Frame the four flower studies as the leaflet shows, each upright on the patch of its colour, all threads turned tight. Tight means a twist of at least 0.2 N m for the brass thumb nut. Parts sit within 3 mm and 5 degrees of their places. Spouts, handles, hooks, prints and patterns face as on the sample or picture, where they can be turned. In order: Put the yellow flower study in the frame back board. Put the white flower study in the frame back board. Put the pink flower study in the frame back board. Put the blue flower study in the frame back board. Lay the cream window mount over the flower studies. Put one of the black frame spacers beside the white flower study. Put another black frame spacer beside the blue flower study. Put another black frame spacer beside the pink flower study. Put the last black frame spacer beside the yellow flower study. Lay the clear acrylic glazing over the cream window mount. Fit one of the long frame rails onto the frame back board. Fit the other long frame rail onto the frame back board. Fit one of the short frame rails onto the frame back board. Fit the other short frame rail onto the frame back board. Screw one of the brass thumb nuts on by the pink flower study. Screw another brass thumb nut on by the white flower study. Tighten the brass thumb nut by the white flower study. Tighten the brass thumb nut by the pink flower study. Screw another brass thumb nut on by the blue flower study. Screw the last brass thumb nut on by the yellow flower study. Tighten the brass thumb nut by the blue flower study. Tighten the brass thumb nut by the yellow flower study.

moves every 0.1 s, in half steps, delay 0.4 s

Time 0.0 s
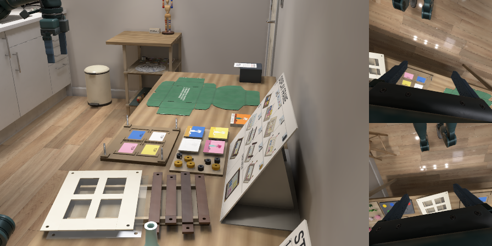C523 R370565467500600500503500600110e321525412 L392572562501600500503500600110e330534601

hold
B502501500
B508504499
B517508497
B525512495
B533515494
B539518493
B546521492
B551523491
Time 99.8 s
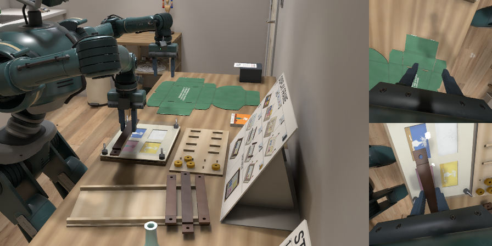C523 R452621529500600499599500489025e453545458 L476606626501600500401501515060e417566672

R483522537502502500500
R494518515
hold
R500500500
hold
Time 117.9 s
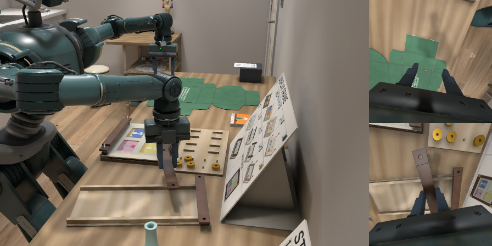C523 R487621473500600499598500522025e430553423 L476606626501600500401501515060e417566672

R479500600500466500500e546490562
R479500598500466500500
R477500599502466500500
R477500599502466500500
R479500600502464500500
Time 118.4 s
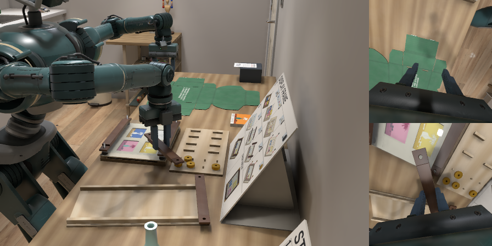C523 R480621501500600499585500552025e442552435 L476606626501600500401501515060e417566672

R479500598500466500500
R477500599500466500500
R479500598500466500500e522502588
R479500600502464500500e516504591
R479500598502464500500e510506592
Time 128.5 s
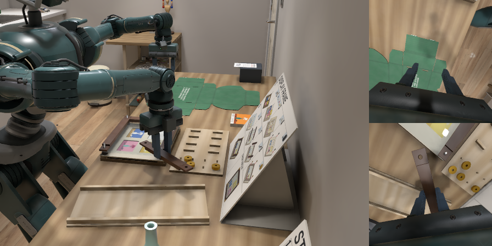C523 R478621490501600499568500573025e437553429 L476606626501600500401501515060e417566672

R432506569500450500500
R453520548500466500500e529504540
R477532524500484502500e518508524
R493522507500494502500
hold
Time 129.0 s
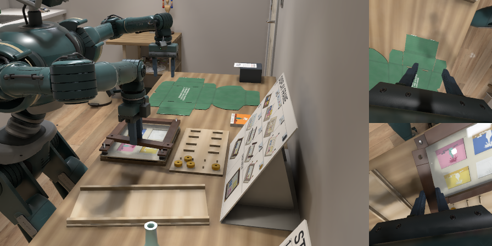C523 R460622509501600500528500596025e443552436 L476606626501600500401501515060e417566672

R500500500
hold
hold
R502504500
R502508500
R500510500
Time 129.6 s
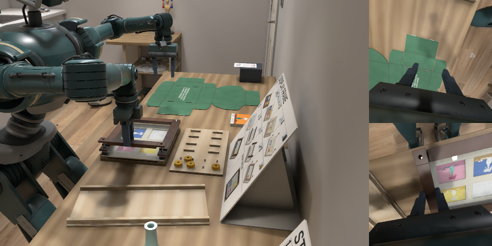C523 R455626514500600499515501599025e447554441 L476606626501600500401501515060e417566672

R500510500
R500510500500502500500
R500510500
R500510498
R500508498
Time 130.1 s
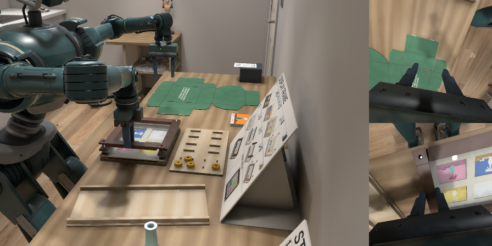C523 R455628514500600499515500599025e447554441 L476606626501600500401501515060e417566672

R500508500
R500510500
R500510500
R500508500
R500506500
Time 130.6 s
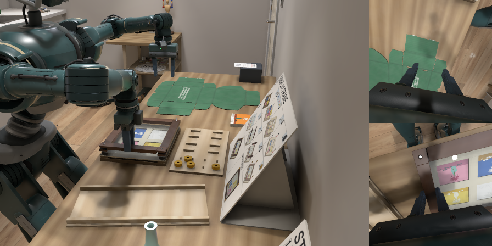C523 R455631513500600499516500599025e448556442 L476606626501600500401501515060e417566672

R500500500
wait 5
R500500500500500500510
R500500500500500500504
hold
hold
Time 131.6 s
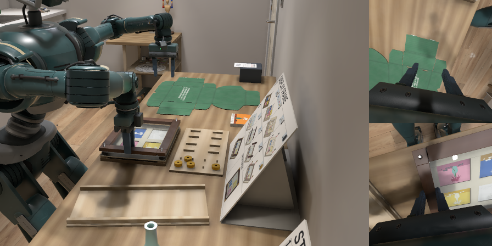C523 R455632513500600499516500599025e448557442 L476606626501600500401501515060e417566672

hold
hold
R500480500500500500503
R504460499
R525452494500498500500
R553456488500496500500
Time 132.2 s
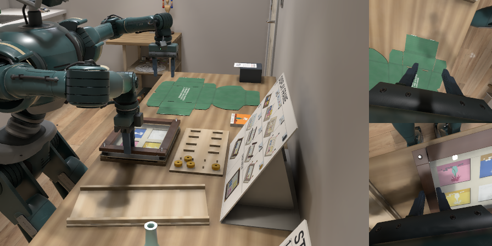C523 R455632513500600499516500599029e448557442 L476606626501600500401501515060e417566672

R576472484502494500500
R590490480500494500500
R594500477500494500500
R596500479500494500500
R596500479500494498500e513504520
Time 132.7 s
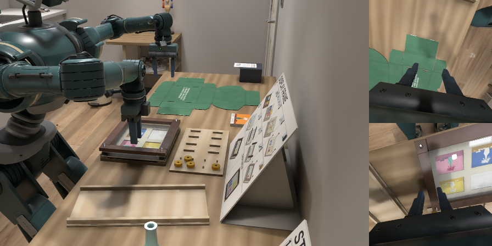C523 R463622512501600500514500599032e446553440 L476606626501600500401501515060e417566672

R596500481500494498500e516504526
R598500479500494498500e519506531
R596502479500492500500e522514537
R594502479500492500500
R592504480500494498500
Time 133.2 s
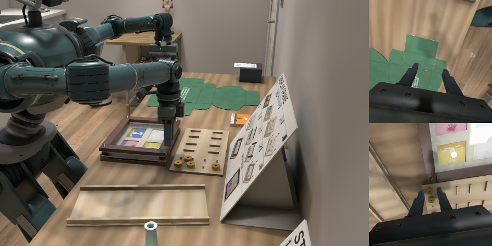C523 R489621506500600500508500600032e448555443 L476606626501600500401501515060e417566672

R580516483500496498500
R563530488500496498500
R538536494
R514532498
R500520500
